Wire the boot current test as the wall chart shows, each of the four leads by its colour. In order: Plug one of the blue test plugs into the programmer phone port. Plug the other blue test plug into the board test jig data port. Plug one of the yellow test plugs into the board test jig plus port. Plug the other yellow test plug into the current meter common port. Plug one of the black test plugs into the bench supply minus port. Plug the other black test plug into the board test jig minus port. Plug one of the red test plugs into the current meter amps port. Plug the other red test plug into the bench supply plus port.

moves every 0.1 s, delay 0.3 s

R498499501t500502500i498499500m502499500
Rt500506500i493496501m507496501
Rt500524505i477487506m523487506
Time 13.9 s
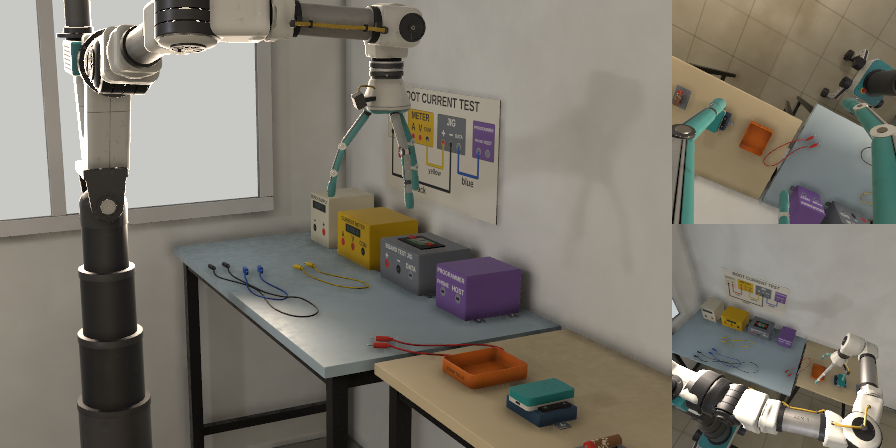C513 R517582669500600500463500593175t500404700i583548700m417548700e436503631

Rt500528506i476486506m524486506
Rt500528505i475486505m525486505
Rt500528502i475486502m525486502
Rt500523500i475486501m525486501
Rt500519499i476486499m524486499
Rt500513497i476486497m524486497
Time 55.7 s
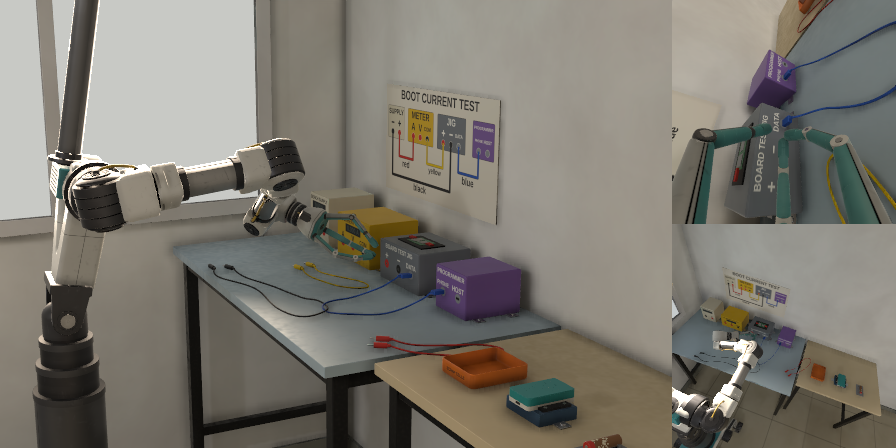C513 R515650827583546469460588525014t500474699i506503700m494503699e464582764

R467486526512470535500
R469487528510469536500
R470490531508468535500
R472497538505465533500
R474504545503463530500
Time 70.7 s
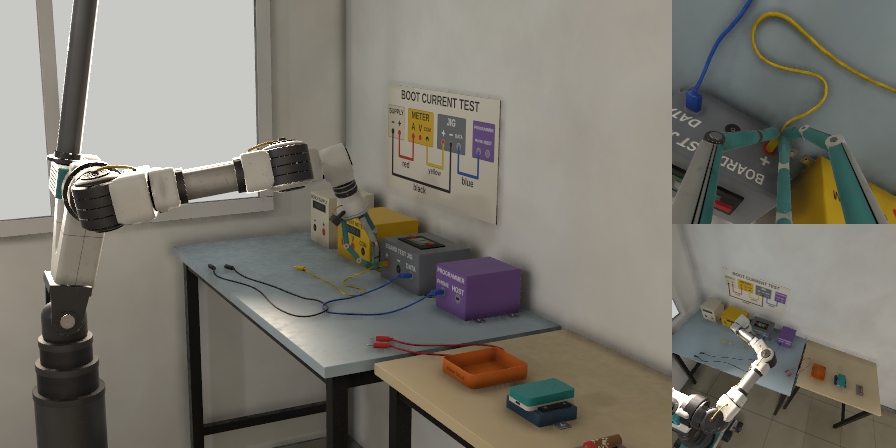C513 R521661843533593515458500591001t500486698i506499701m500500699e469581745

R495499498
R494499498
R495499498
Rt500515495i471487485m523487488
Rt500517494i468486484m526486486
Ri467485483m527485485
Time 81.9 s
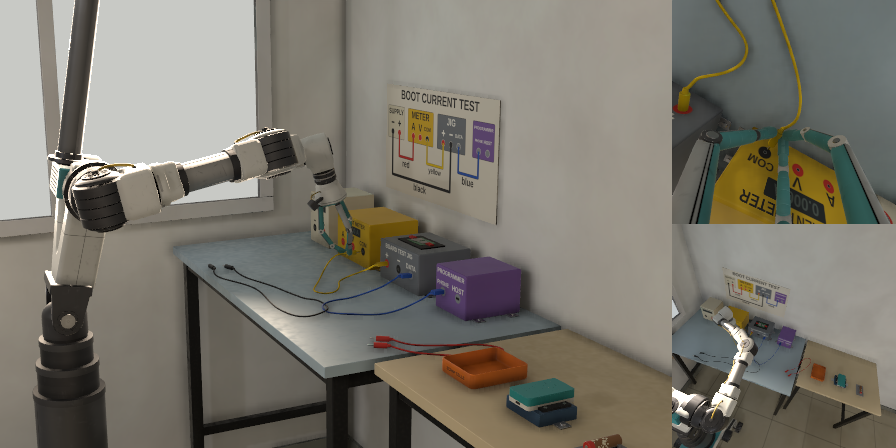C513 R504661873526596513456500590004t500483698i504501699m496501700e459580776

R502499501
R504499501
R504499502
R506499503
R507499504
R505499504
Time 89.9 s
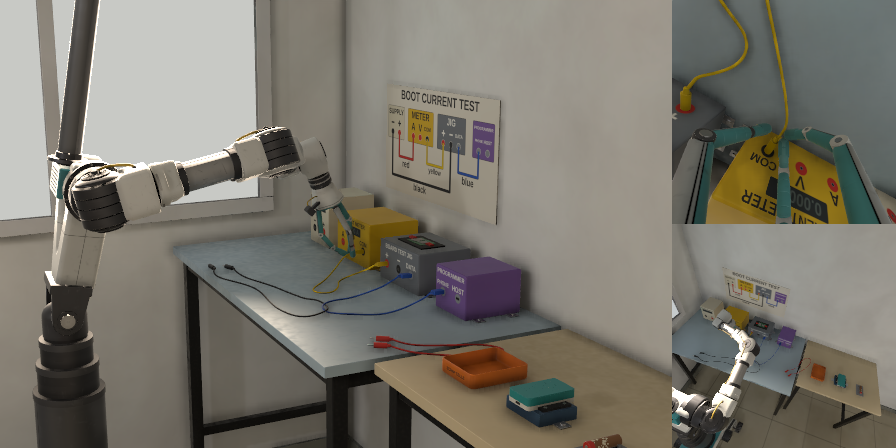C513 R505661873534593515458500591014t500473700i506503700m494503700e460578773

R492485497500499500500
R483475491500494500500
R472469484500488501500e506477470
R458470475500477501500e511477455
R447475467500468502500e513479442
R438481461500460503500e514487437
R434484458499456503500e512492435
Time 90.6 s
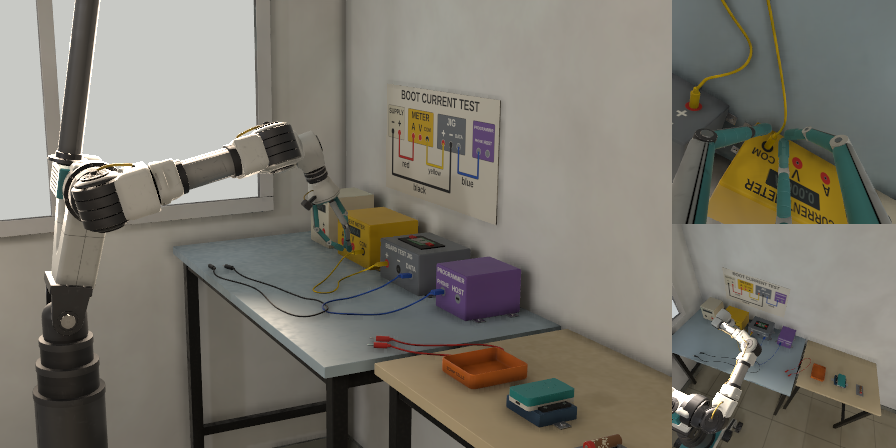C513 R500655871533593518452500588014t500473700i506503700m494503700e462572765

R432486457499454503500e509496440
R431488458498453503500e507501445
R430492458498452504500e505504451
R431497459497452503500e504507458
R431504460497452503500e504512466
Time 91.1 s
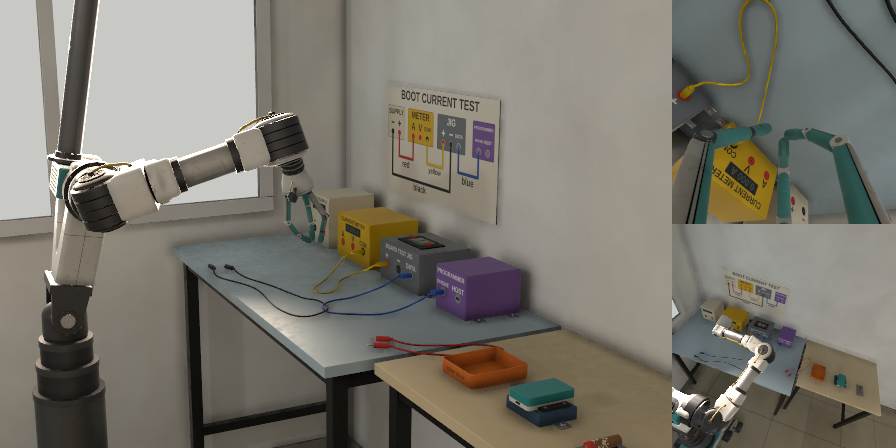C513 R475648856517593531414499551014t500473700i506503700m494503700e466567741

R431511460497452503500e504515473
R431515461497453502500e504517480
R431517461497453502500e503515488
R432517462497454501500e503513493
R436516464496456501500
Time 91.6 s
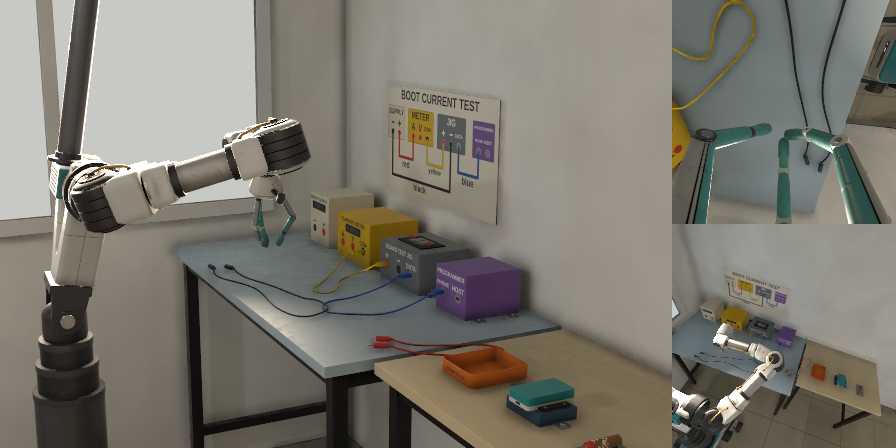C513 R447648841493595532401496490014t500473700i506503700m494503700e467571727

R447514470497464501500
R460510478497473501500
R475505487498483501500
hold
hold
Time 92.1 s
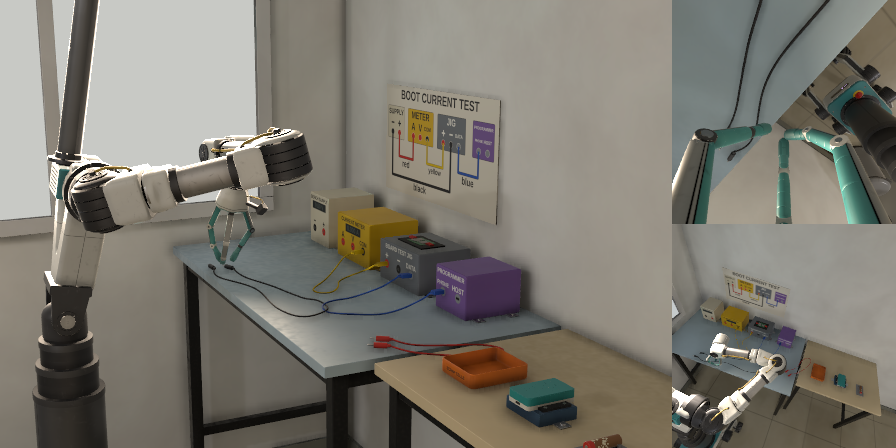C513 R422655826478596519422494438014t500473700i506503700m494503700e468575727

R497500500500499500500
hold
hold
B500501500
B504507500
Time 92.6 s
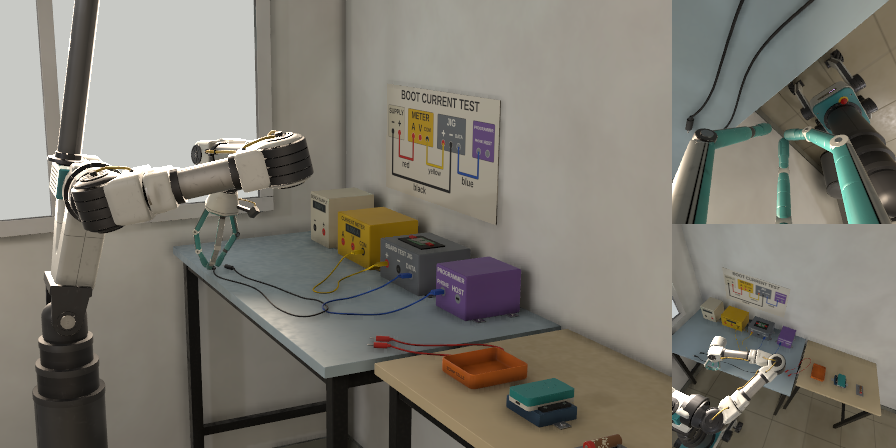C513 R418656824475596516429493430014t500473700i506503700m494503700e469576728

B511519500
B519532500
B525544501
B529551501
R498499503 B531554501
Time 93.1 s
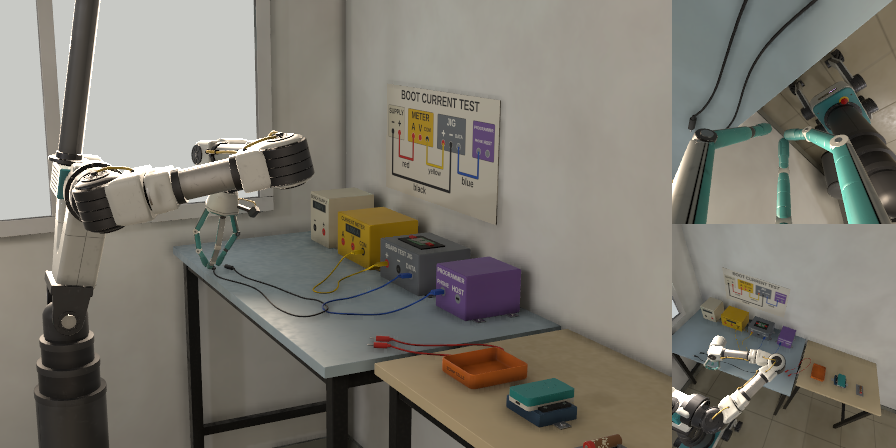C513 R419656827475595517429494430014t500473700i506503700m494503700e470576737

B530551501
B527546501
B522537501
B516525500
B508512500
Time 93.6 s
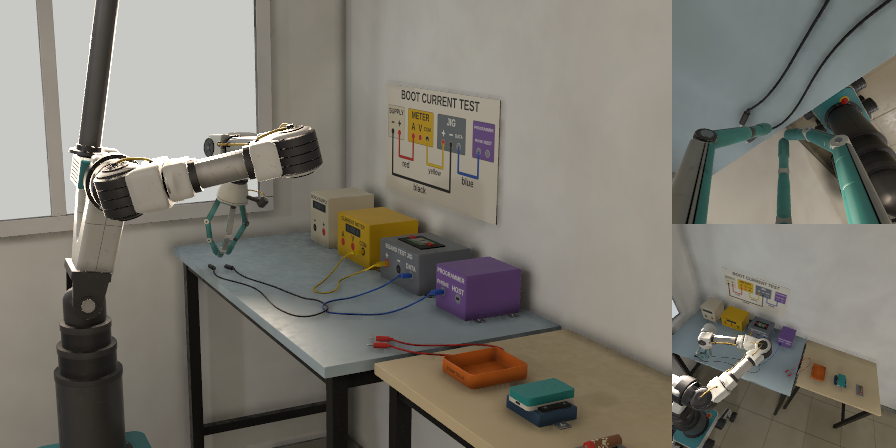C513 R422656860475596515429493429014t500473700i506503700m494503700e474576767

hold
hold
hold
hold
hold
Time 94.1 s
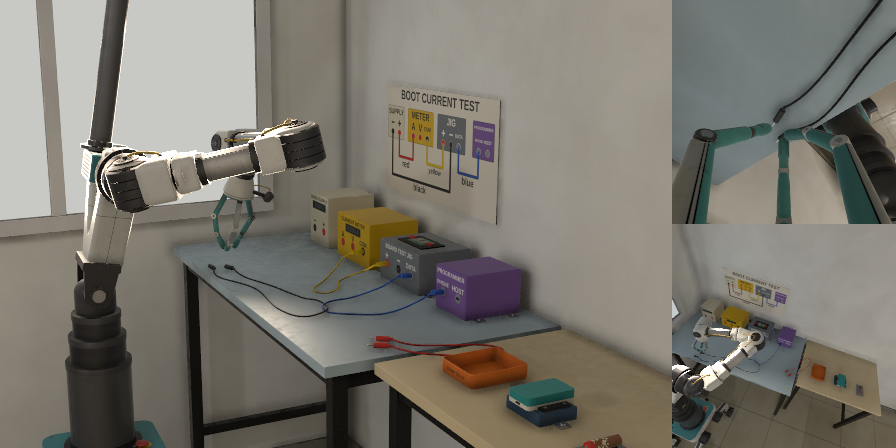C513 R424656869475596515429493429014t500473700i506503700m494503700e476576772

hold
hold
hold
hold
R499512501
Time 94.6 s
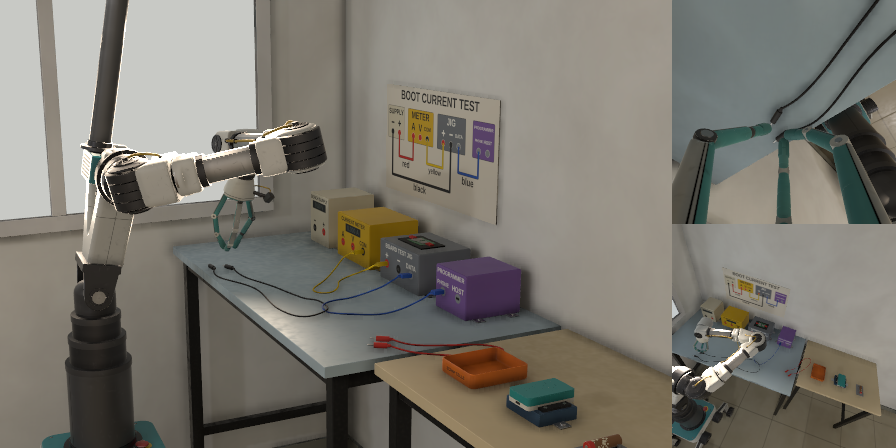C513 R424656869475596516429493429014t500473700i506503700m494503700e476576773

R500525502500501500500
R500537502
R500539502
R499532501e503518502
R499522501
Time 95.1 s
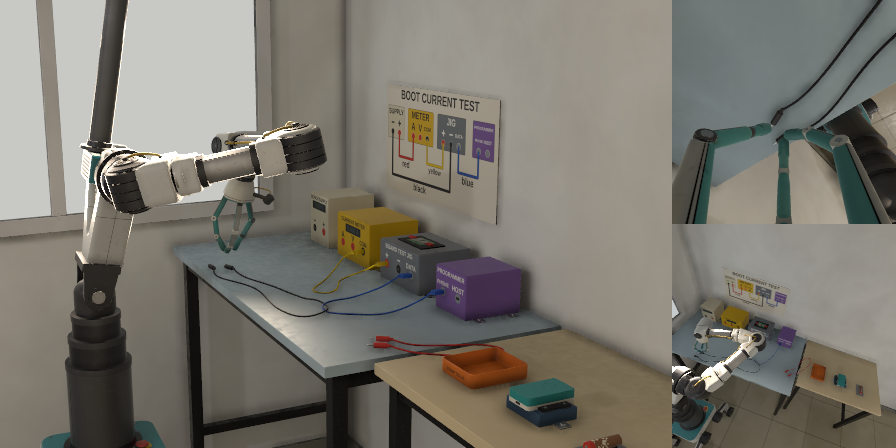C513 R424660869475596516429493430014t500473700i506503700m494503700e476579774

R498512501
hold
hold
Rt500498500i499500499
R499502500t500498501
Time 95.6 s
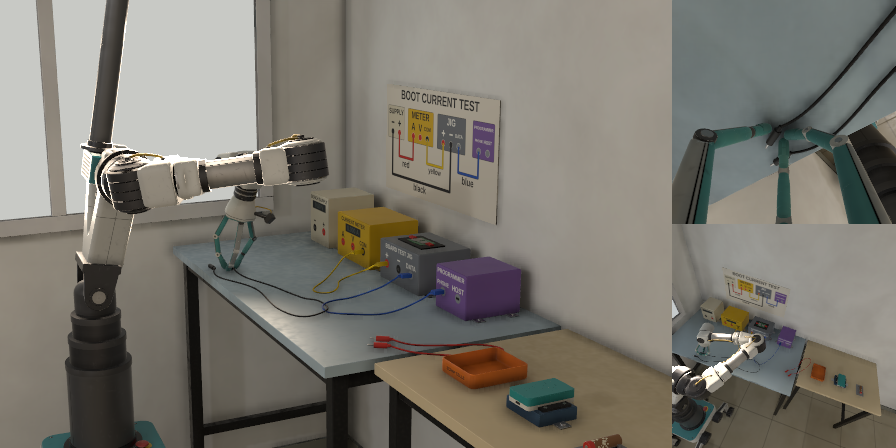C513 R425670870475596516429493430013t500474699i506503700m494503700e477584775

Rt500497501
Rt500501501i498499501m504498500
Rt500504500i497498500
Rm504498499
Rt500504500
Rt500504501
hold
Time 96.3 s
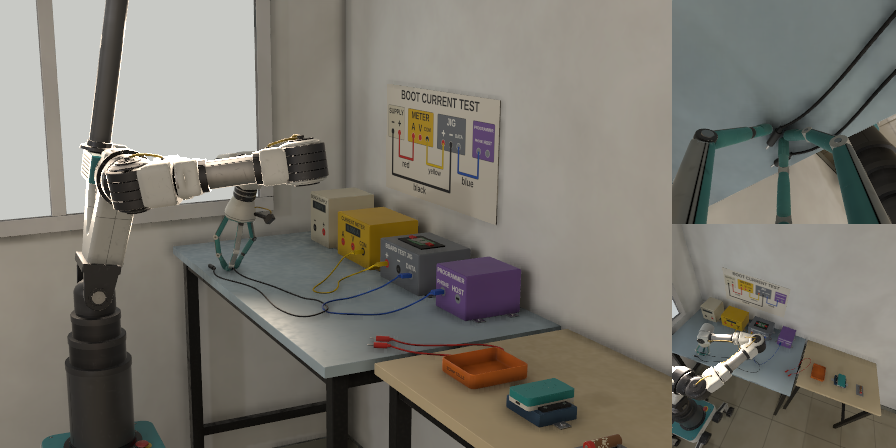C513 R425670870476596517429494430012t500475699i505503700m495502701e477584775

Rt500504500
Rt500501500
Rt500509497i488493495m514493494
Rt500518494i477488489m524487488
Rt500524491i470484483m531483482
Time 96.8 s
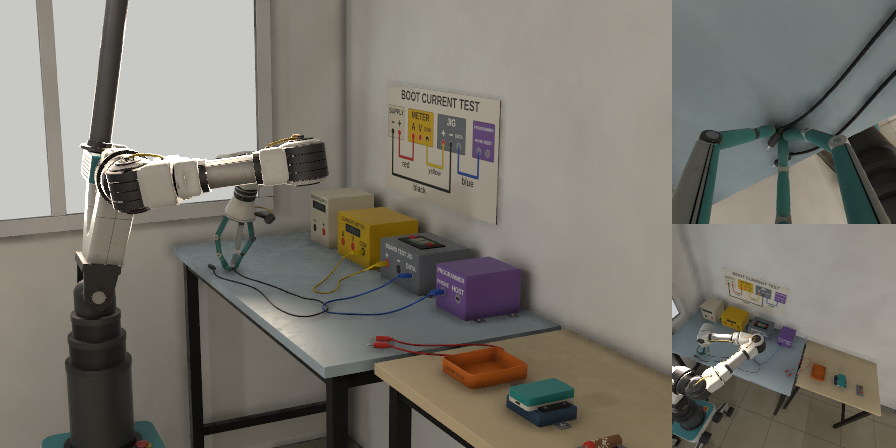C513 R425670870476596517429494430008t500479700i505502700m495502700e477584775

Rt500522492
R498498500m530484483
R498492500
R498481500499501500500
R500469503500502500500t500517494i476486487m526486486
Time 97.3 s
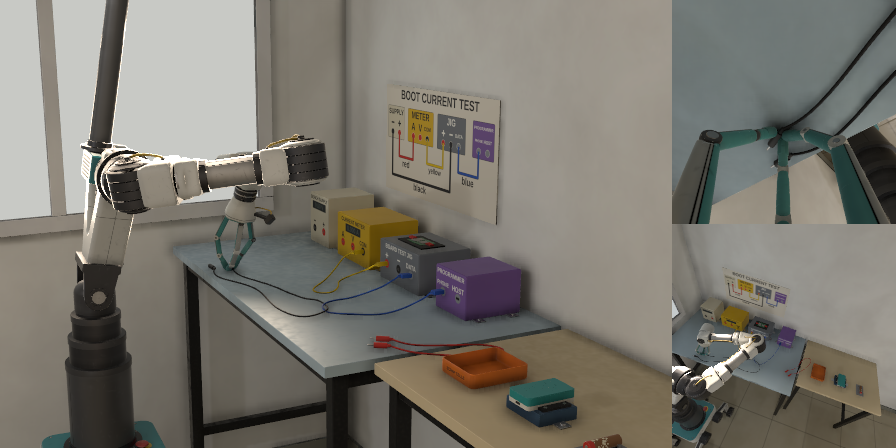C513 R425671870475596516429494430004t500483698i503501699m496501699e477584775

R503461510500508500500t500514496i480489490m522489489
R506459520500516499500e495474504
R511464533500527499500t500514496e494473514
R514470543500536499500e494474521
R517476552501542499500e493476529
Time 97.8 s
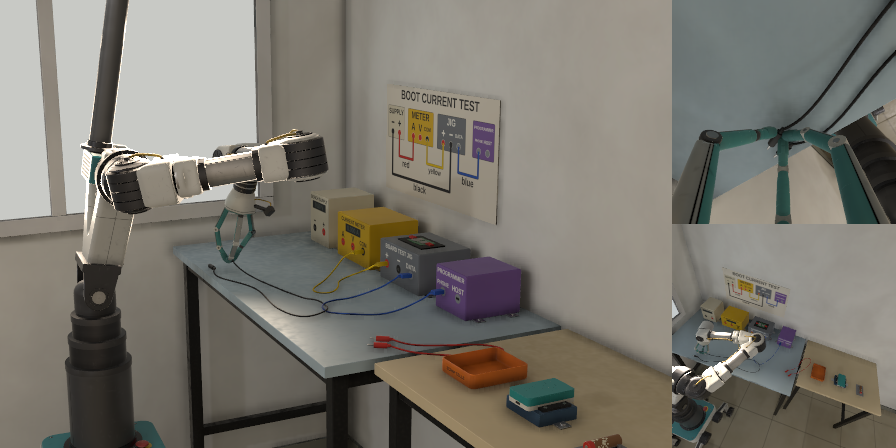C513 R425662871476596517426493433004t500482698i504501699m496501700e476578775

R518479556501545499500
R519480558501546498500
R518482558501547498500
R519488559501547497500e483479551
R519494560501548497500e479481557
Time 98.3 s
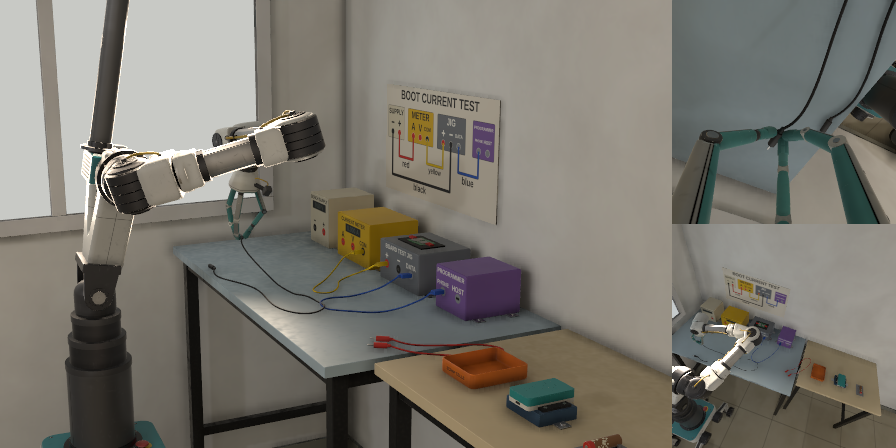C513 R432651889488596526403494476004t500482698i504501699m496501700e473568788

R519500560500548498500
R518504561500548498500
R519507561500547498500t500516495i477487488m525487487
R519509560500546497500t500519494i474486486m527486485
R520511557500543497500t500521493i471484484m530484483e464509566
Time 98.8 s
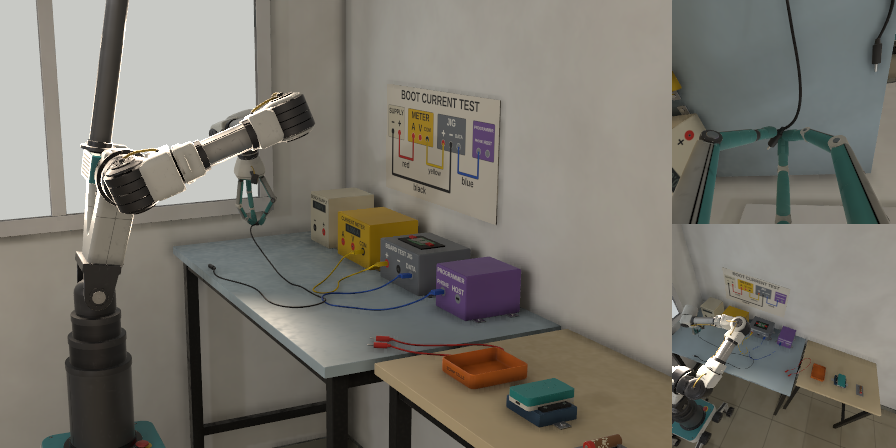C513 R441648910506596527405497533004t500482698i504501699m496501700e467562805

R521514552500539498500e465515560
R523520543500529498500t500517494i475487487m526486486e472520547
R524524532500519499500t500515495i478488489m523488488e482525534
R521523521e490523523
R516519512501504499500t500514496i480489490m522489489
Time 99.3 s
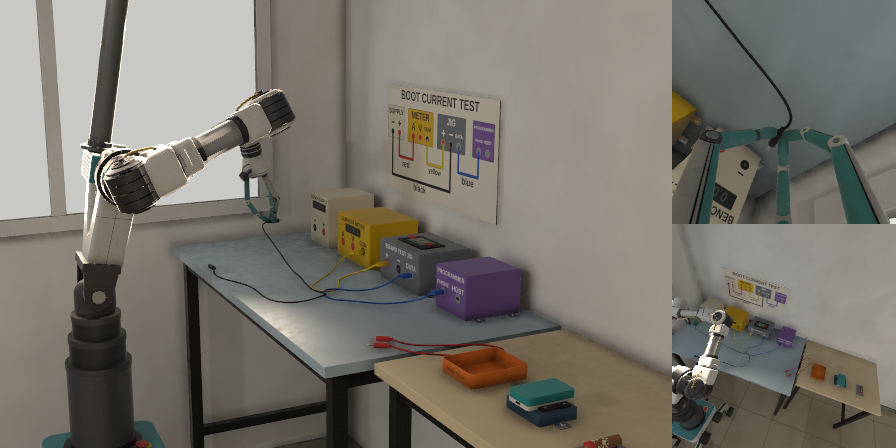C513 R451653934523596516444500583004t500483698i503501699m496501699e452565836

R509511506
hold
hold
hold
hold
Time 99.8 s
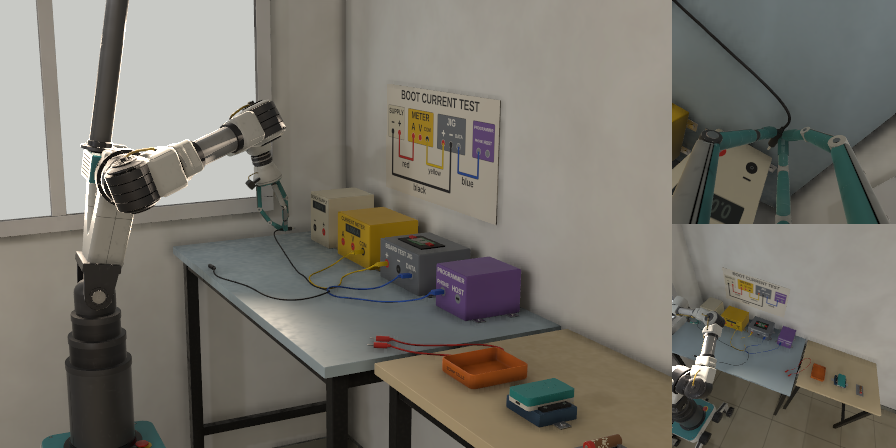C513 R458660940526596513455500589004t500482698i504501699m496501700e450571841

hold
hold
hold
R499499499
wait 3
R507499503500501500500
R515499507500502500500
R525500512
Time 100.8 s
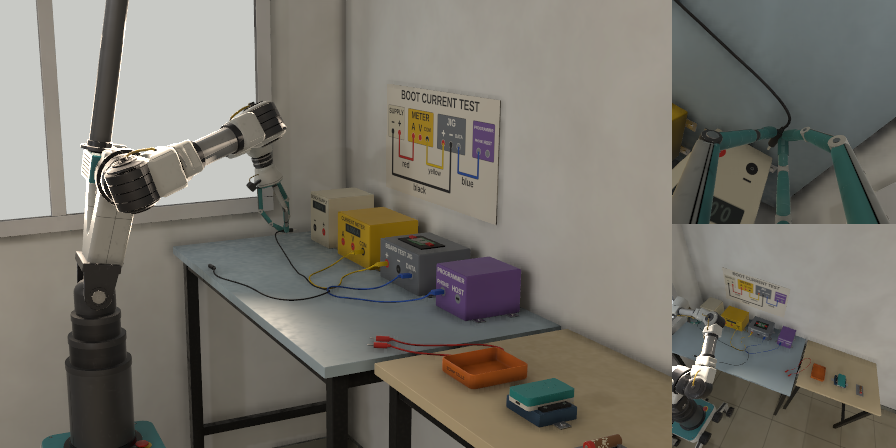C513 R459661940526596513455500589004t500482698i504501699m496501700e450571841

R530500515500503500500
R527500513
R521499510
R513499506
R506499503500500499500
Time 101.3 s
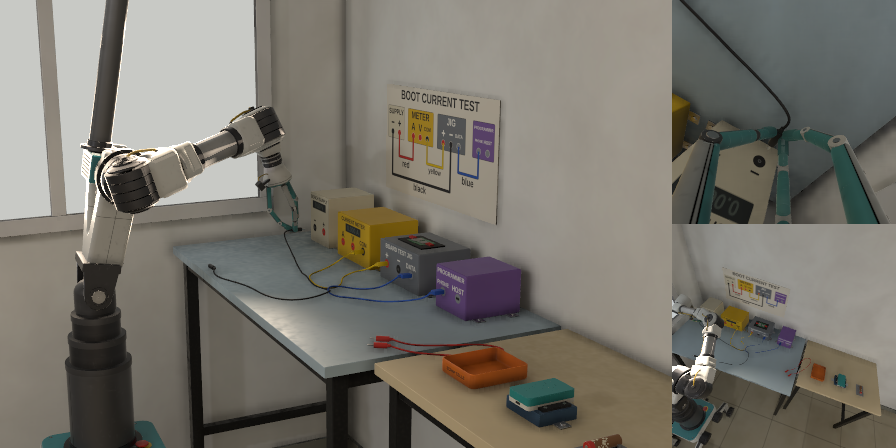C513 R468661944526596512457500590004t500482698i504501699m496501700e449576844

hold
hold
hold
hold
hold
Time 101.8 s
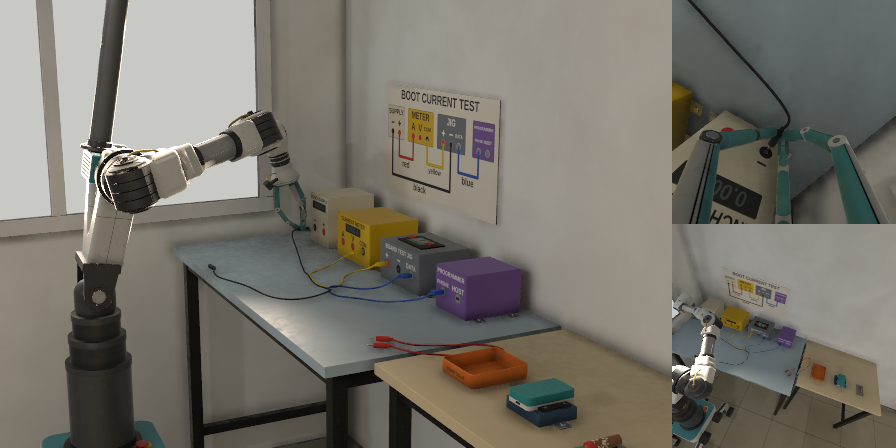C513 R471661946527596512458500591004t500482698i504501699m496501700e448578846

hold
R500498500
R501497501
R503497501
R504498502
R506499503
R508499504
hold
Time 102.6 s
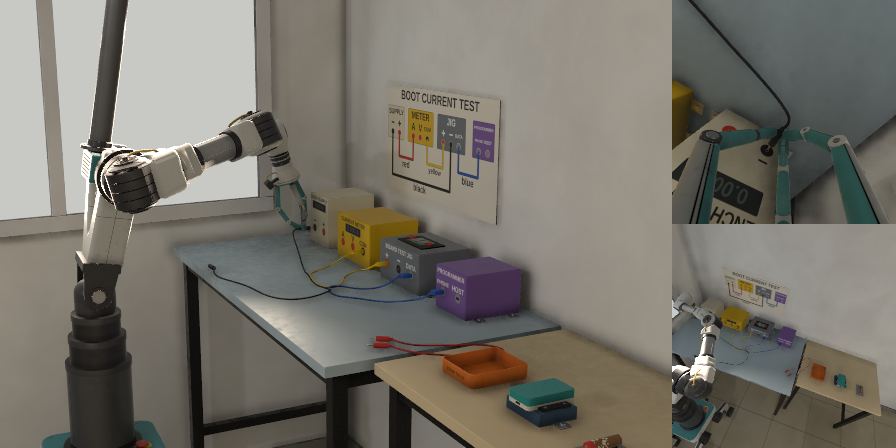C513 R472661946527596512458500591004t500482698i504501699m496501700e447578846

Rt500515495i478488489m523488488
Rt500518494i475487487m525486486
Rt500520493i472485485m528485484
Rt500521493i471485484m529484484
hold
